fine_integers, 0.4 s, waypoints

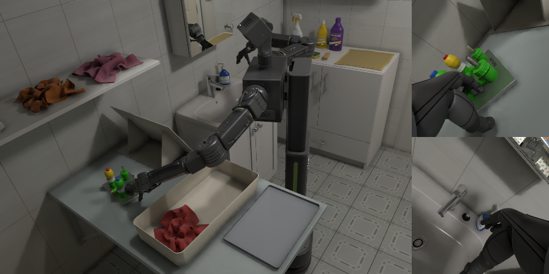R 271 -535 208, 0 0 -100, 90 -43 0, 81, tips 13 -10 103, 18 89 104, 3 90 105, -11 90 102, -24 88 86. L 545 524 20, 21 0 -98, -88 45 -19, 49, tips 12 -14 104, 21 -73 105, 5 -79 106, -8 -34 55, -18 -33 50. Base. Camera -195 1453 1038, 31 -77 -55, -95 -29 -11
27111,-53495,20755,26589,16718,42,8060,1256,-1039,10328,1774,8901,10426,331,8963,10528,-1054,8992,10217,-2366,8785,8576,54461,52413,2007,-15566,25135,-1591,4943,1247,-1405,10445,2092,-7298,10542,539,-7918,10575,-821,-3351,5541,-1804,-3261,4983,0,0,0

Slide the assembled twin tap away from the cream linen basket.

27253,-53566,20636,26591,16720,46,8060,1252,-1034,10329,1776,8898,10428,330,8961,10529,-1056,8989,10218,-2367,8783,8577,54856,52082,1858,-15486,25153,-1613,4503,1254,-1415,10446,1981,-6459,10531,652,-7897,10559,-826,-3353,5569,-1772,-3254,4949,-11,2,5
